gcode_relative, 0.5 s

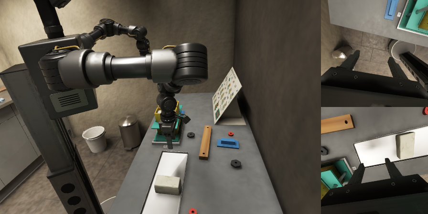R 402 -222 955, 1 0 -100, -56 -83 -1, 60. L 509 430 1117, 0 0 -100, -54 -84 0, 82. Base. Camera 173 -882 1486, 26 86 -44, 93 -35 -13

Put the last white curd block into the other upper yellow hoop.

T1 G91 G1 X-56.5 Y-89.6 Z-48.2 A0.0 B0.0 C-0.8 S59.5
